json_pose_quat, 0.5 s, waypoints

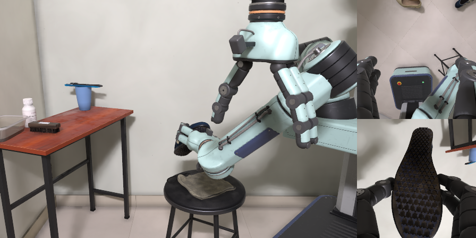R 338 -496 619, -62 -78 -6, 74 -61 29, 75, tips 0 -52 177, 15 48 178, -15 43 177. L 638 -90 802, 0 0 -100, 0 -100 0, 152, tips 0 92 177, 15 -91 178, -15 -91 178. Camera 1125 185 956, -69 -68 -26, -70 71 1
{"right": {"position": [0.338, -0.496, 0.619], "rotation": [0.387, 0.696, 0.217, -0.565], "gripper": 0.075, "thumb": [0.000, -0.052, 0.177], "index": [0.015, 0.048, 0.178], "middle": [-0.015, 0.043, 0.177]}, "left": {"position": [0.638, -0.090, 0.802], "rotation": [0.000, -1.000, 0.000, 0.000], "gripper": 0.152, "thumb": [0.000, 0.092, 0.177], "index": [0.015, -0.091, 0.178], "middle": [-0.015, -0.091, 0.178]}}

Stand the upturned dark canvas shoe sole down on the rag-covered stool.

{"right": {"position": [0.310, -0.454, 0.559], "rotation": [0.304, 0.644, 0.292, -0.638], "gripper": 0.061, "thumb": [0.000, -0.029, 0.173], "index": [0.015, 0.030, 0.176], "middle": [-0.015, 0.029, 0.175]}}
